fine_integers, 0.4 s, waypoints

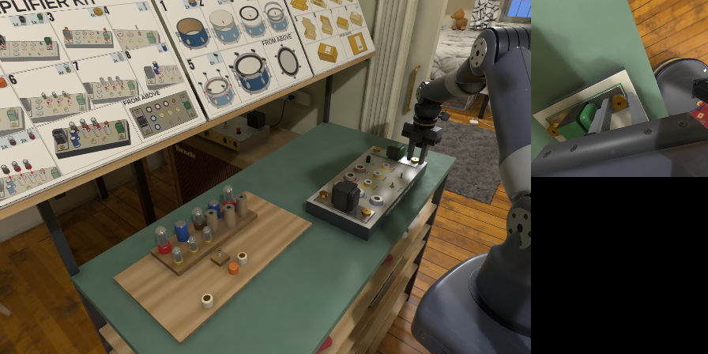R 529 -353 74, -1 1 -100, -99 -11 1, 30. Base. Camera -27 611 647, 71 -46 -54, -56 -83 -2
52878,-35304,7369,23412,-20883,-205,2987,0,0,0

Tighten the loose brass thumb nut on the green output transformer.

52883,-35295,7353,28643,-12887,-173,2987,4,-2,0
